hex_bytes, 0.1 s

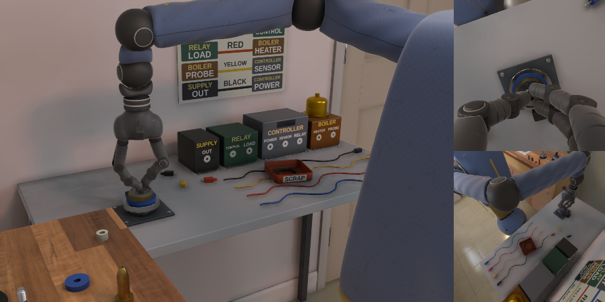R -203 448 1061, 0 100 0, -99 0 -16, 1, tips 0 -10 171, 15 8 174, -15 19 177. Camera 1295, 0 33 94, 100 0 0

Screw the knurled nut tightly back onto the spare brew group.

8098038017FF7F7944FFF80080080080080080080080780C
